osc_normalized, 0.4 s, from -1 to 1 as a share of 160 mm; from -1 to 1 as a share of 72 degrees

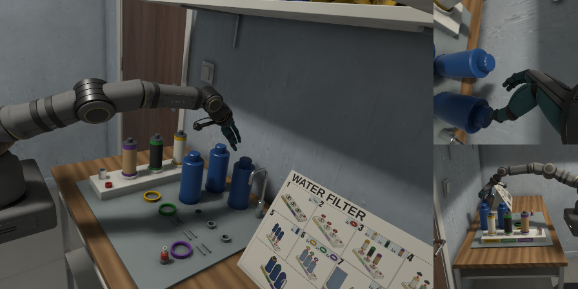R 726 -153 229, 35 -40 -85, 76 65 0, 55, tips 12 5 104, 20 73 105, 5 73 105. Base. Camera 66 -805 608, 61 69 -39, 78 -62 12

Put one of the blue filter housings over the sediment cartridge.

[0.035, -0.199, -0.056, -0.039, -0.034, 0.003, -0.36, 0.000, 0.000, 0.000, 0.000, 0.000, 0.000, 0.000, 0.000, 0.000, 0.000, 0.000, 0.000]
